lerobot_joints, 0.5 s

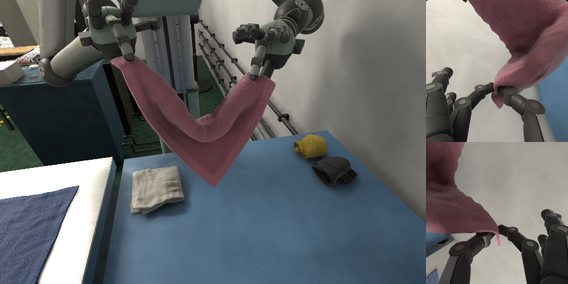R joints 5 25 -44 138 35 -46 2, 541 -59 1273, 95 30 -12, 13 0 99, 0, tips 0 -10 146, 23 78 145, 0 7 148, -23 78 145. L joints 0 52 -12 131 -25 -18 57, 551 147 1227, 75 -61 -25, -19 16 -97, 1, tips 0 9 145, 23 -78 145, 0 -9 148, -23 -77 145. Torso joints 936. Base. Camera 904 4 1378, -77 14 -62, 19 98 -2
{"right_j1.pos": 5.0, "right_j2.pos": 24.8, "right_j3.pos": -44.4, "right_j4.pos": 138.3, "right_j5.pos": 34.8, "right_j6.pos": -46.4, "right_j7.pos": 1.9, "right_grip.pos": 0, "right_thumb_x.pos": 0.0, "right_thumb_y.pos": -9.8, "right_thumb_z.pos": 145.8, "right_index_x.pos": 23.0, "right_index_y.pos": 78.0, "right_index_z.pos": 145.2, "right_middle_x.pos": 0.0, "right_middle_y.pos": 7.3, "right_middle_z.pos": 147.6, "right_ring_x.pos": -23.0, "right_ring_y.pos": 77.6, "right_ring_z.pos": 144.7, "left_j1.pos": -0.4, "left_j2.pos": 52.2, "left_j3.pos": -11.5, "left_j4.pos": 130.8, "left_j5.pos": -25.1, "left_j6.pos": -17.7, "left_j7.pos": 57.2, "left_grip.pos": 1, "left_thumb_x.pos": 0.0, "left_thumb_y.pos": 9.1, "left_thumb_z.pos": 145.1, "left_index_x.pos": 23.0, "left_index_y.pos": -77.8, "left_index_z.pos": 145.0, "left_middle_x.pos": 0.0, "left_middle_y.pos": -9.3, "left_middle_z.pos": 148.2, "left_ring_x.pos": -23.0, "left_ring_y.pos": -77.4, "left_ring_z.pos": 145.1, "t1.pos": 935.5, "forward.pos": 0.0, "left.pos": 0.0, "turn_left.pos": 0.0}

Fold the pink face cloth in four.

{"right_j1.pos": 10.1, "right_j2.pos": 21.4, "right_j3.pos": -45.5, "right_j4.pos": 140.6, "right_j5.pos": 40.3, "right_j6.pos": -58.6, "right_j7.pos": -21.0, "right_grip.pos": 0, "right_thumb_x.pos": 0.0, "right_thumb_y.pos": 17.2, "right_thumb_z.pos": 130.3, "right_index_x.pos": 23.0, "right_index_y.pos": 78.3, "right_index_z.pos": 144.7, "right_middle_x.pos": 0.0, "right_middle_y.pos": -31.0, "right_middle_z.pos": 122.1, "right_ring_x.pos": -23.0, "right_ring_y.pos": 77.4, "right_ring_z.pos": 144.8, "left_j1.pos": -4.1, "left_j2.pos": 47.6, "left_j3.pos": -13.7, "left_j4.pos": 129.8, "left_j5.pos": -19.0, "left_j6.pos": -21.3, "left_j7.pos": 49.3, "left_grip.pos": 0, "left_thumb_x.pos": 0.0, "left_thumb_y.pos": -16.0, "left_thumb_z.pos": 131.1, "left_index_x.pos": 23.0, "left_index_y.pos": -78.7, "left_index_z.pos": 144.8, "left_middle_x.pos": 0.0, "left_middle_y.pos": 30.4, "left_middle_z.pos": 122.3, "left_ring_x.pos": -23.0, "left_ring_y.pos": -78.3, "left_ring_z.pos": 144.9, "t1.pos": 935.7, "forward.pos": 0.0, "left.pos": 0.1, "turn_left.pos": 0.0}
